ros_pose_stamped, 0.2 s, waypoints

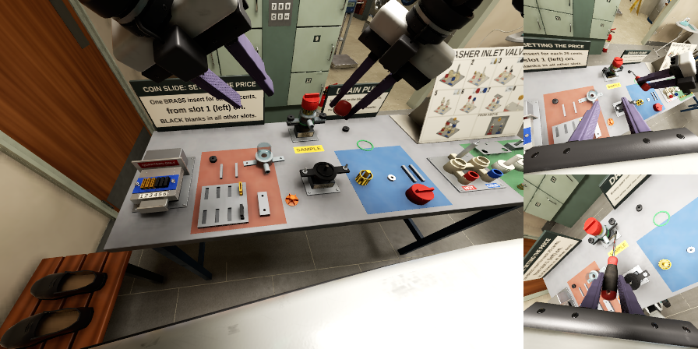R 465 -280 233, 36 20 -91, -69 -60 -40, 33. L 429 -61 308, 42 -53 -73, -32 -85 43, 52. Base. Head -13 52. Camera 144 -16 452, 61 -14 -78, -22 -98 0
right_pose: {position: {x: 0.4650, y: -0.2803, z: 0.2333}, orientation: {x: -0.886, y: 0.415, z: -0.123, w: 0.168}}
right_gripper: {position: 0.0326}
left_pose: {position: {x: 0.4294, y: -0.0612, z: 0.3082}, orientation: {x: 0.925, y: -0.102, z: 0.258, w: 0.259}}
left_gripper: {position: 0.0516}
base: {forward: 0.0000, left: 0.0000, turn_left: 0.000}
head: {pan: -0.221, tilt: 0.900}

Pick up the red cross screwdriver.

right_pose: {position: {x: 0.4662, y: -0.2293, z: 0.2510}, orientation: {x: -0.847, y: 0.474, z: -0.116, w: 0.213}}
right_gripper: {position: 0.0229}
left_pose: {position: {x: 0.4258, y: -0.0822, z: 0.3282}, orientation: {x: 0.916, y: -0.033, z: 0.295, w: 0.271}}
base: {forward: -0.0001, left: 0.0000, turn_left: 0.000}
